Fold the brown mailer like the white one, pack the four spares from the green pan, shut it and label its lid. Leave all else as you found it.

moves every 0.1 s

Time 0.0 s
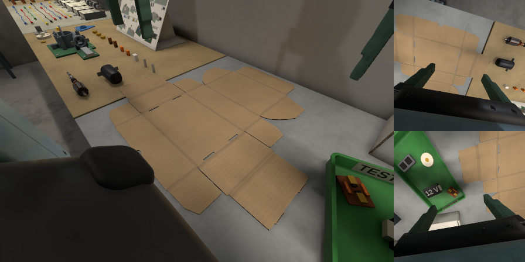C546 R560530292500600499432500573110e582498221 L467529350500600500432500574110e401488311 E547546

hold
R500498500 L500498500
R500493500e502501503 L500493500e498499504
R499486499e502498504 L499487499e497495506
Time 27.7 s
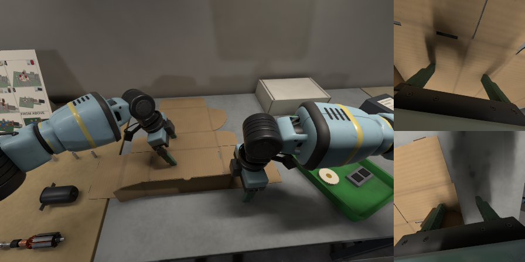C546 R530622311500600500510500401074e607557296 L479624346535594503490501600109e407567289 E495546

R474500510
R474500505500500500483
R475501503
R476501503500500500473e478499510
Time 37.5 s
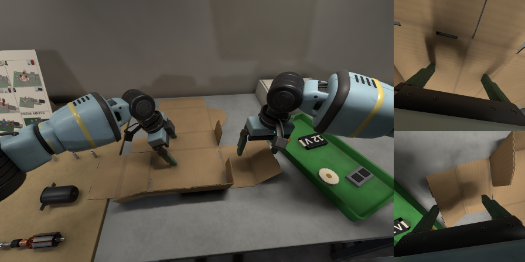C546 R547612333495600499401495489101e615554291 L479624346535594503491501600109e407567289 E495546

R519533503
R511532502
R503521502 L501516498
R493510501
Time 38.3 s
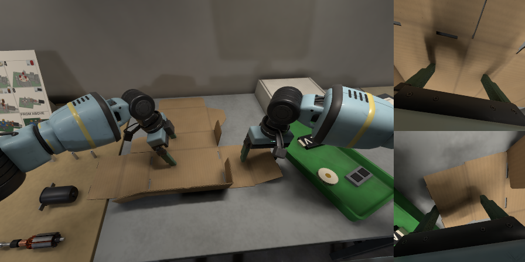C546 R549620334496600500401496490089e614557291 L478624346534594503490501600109e406567289 E495546

R482480498499499502474
R484483499
R487486499500500502470
R491488500500500500500
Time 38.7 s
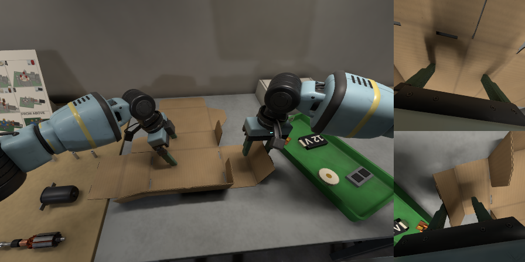C546 R544611333495600500401495490049e613554293 L479624346535594503491501600109e407567289 E495546

R492492500500500498475
R492496501500500497500
R493500501500500497484
R502504502500500498500
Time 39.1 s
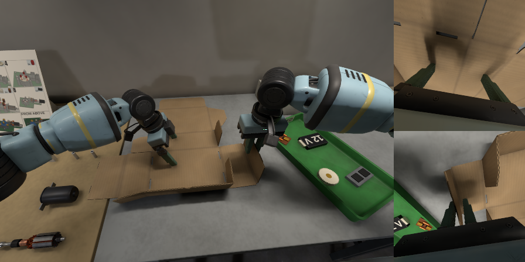C546 R541609332499600500401499490013e609553296 L479624346535594503491501600109e407567289 E495546

R509506502
R508505502
hold
hold
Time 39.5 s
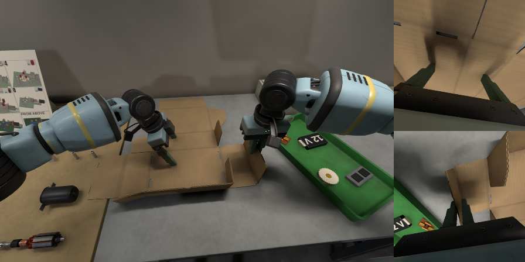C546 R543610333500600500401500489013e610553295 L479624346535594503491501600109e407567289 E495546

R500501501500500500488
hold
hold
hold
hold
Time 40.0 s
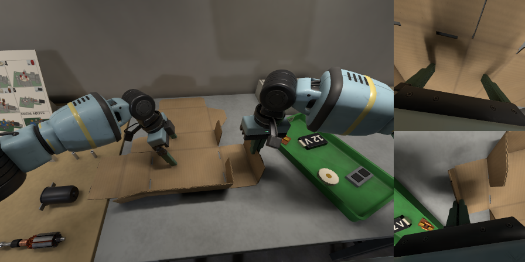C546 R543610333500600500401500489003e611553295 L479624346535594503491501600109e407567289 E495546

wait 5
R501502502
hold
hold
hold
R500498501500500498500
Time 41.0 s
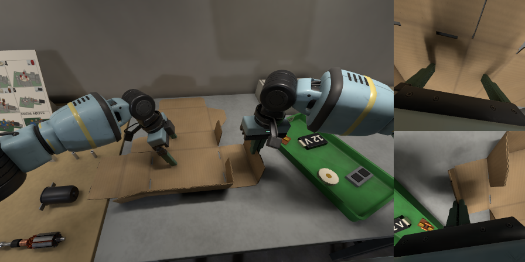C546 R543611333499600500401499489003e611553294 L479624346535594503491501600109e407567289 E495546

R500494500500500497500
R497488500500500496500
R495483499500500495500
R490478499500500493500
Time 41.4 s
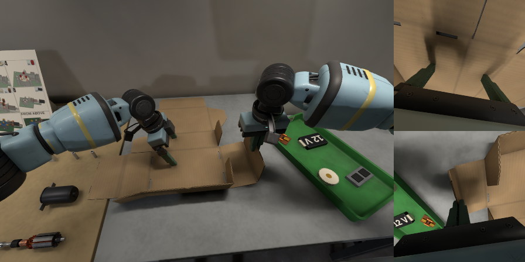C546 R542606332504600500401504490003e608551296 L479624346535594503491501600109e407567289 E495546

R485476499500500492500e478482514
R480475499501500491500
R476476498501500491500
R472479498501500491500e465482514
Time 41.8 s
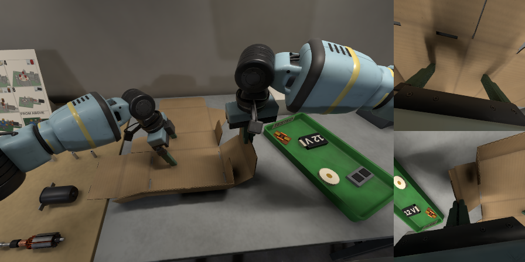C546 R534595331516599501402516490003e597543302 L479624345535594502491501600109e407567289 E495546

R470483497501499491500e462475512
R470488498501499492500e460469509
R473492498501500493523e464474506
R483495499501500496500
